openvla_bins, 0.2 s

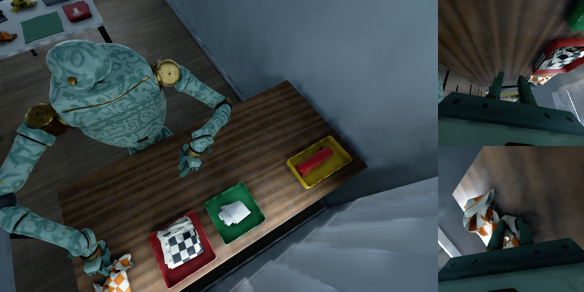R -472 521 838, 15 82 56, -24 -52 82, 28. L -169 113 890, -50 70 52, 37 71 -60, 30. Base. Camera 1005, 0 -42 -91

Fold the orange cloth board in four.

128 128 130 128 128 128 59 128 128 128 128 128 128 69 128 128 128
